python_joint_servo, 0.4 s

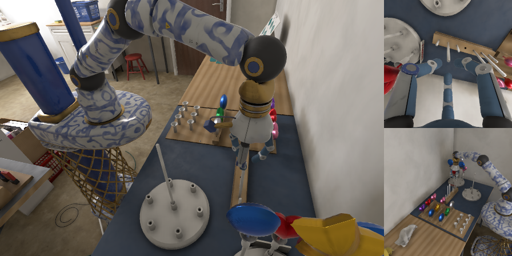R joints 15 49 -9 56 7 75 -98, 629 -197 222, 1 0 -100, 25 97 0, 27, tips 0 -22 146, 19 11 146, -19 11 146. Torso joints 574. Base. Camera 601 -533 600, -23 73 -64, 97 24 -7
arm.servo_j([0.263, 0.862, -0.149, 0.971, 0.117, 1.309, -1.705])
arm.gripper.move(0.027)
arm.move_thumb(0.000, -0.022, 0.146)
arm.move_index(0.019, 0.011, 0.146)
arm.move_middle(-0.019, 0.011, 0.146)
torso.move(0.574)
base.move(0.000, 0.000, 0.000)

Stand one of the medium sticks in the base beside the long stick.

arm.servo_j([0.263, 0.876, -0.143, 1.017, 0.118, 1.247, -1.707])
arm.move_index(0.018, 0.010, 0.147)
arm.move_middle(-0.018, 0.010, 0.147)
